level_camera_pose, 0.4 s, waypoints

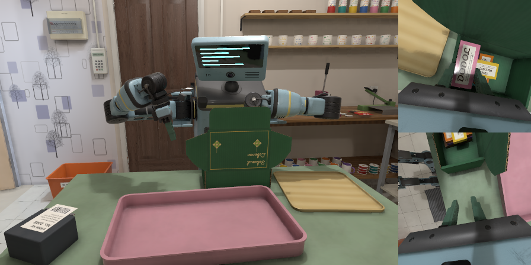R -104 269 931, 28 96 2, 8 0 -100, 30. L 225 349 953, 3 91 -42, -100 -1 -8, 44. Base. Camera 472, 0 27 96, 100 1 0
R474567483528596502508500400030 L556587488503591458400499492044 B500500500

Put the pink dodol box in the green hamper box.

L538594487503591458400499492039
